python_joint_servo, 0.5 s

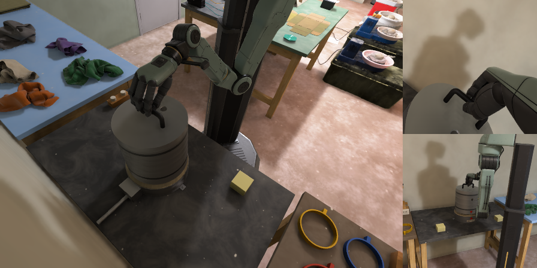R joints 77 8 132 29 -78 -20, 325 -481 362, 35 -35 -87, 60 -63 50, 4, tips 19 42 149, 26 66 150, 6 65 150, -17 64 145. Torso joints 668. Base. Camera 794 -463 816, -60 20 -78, 23 97 8
arm.servo_j([1.345, 0.139, 2.301, 0.507, -1.364, -0.344])
arm.gripper.move(0.004)
arm.move_thumb(0.019, 0.042, 0.149)
arm.move_index(0.026, 0.066, 0.150)
arm.move_middle(0.006, 0.065, 0.150)
arm.move_ring(-0.017, 0.064, 0.145)
torso.move(0.668)
base.move(0.000, 0.000, 0.000)

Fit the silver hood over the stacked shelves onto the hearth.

arm.servo_j([1.336, 0.111, 2.290, 0.503, -1.325, -0.359])
arm.gripper.move(0.000)
arm.move_thumb(0.020, 0.068, 0.139)
arm.move_index(0.026, 0.052, 0.145)
arm.move_middle(0.006, 0.061, 0.148)
arm.move_ring(-0.015, 0.061, 0.144)
